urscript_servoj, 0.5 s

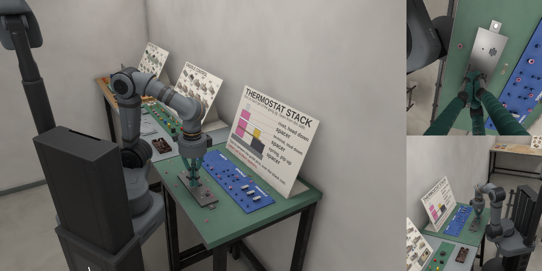R joints -31 110 -5 121 -21 75 -37, 241 -149 34, 1 0 -100, 89 46 1, 2. Torso joints 585. Base. Camera -506 -617 713, 76 43 -48, 49 -87 -1
servoj([-0.5440, 1.9223, -0.0804, 2.1126, -0.3611, 1.3122, -0.6513])
rq_move(250)
set_torso([0.585])
set_base([0.000, 0.000, 0.0000])

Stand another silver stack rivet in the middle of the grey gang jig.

servoj([-0.5448, 1.9236, -0.0803, 2.1168, -0.3587, 1.3062, -0.6500])
rq_move(217)
set_base([0.000, 0.000, 0.0002])
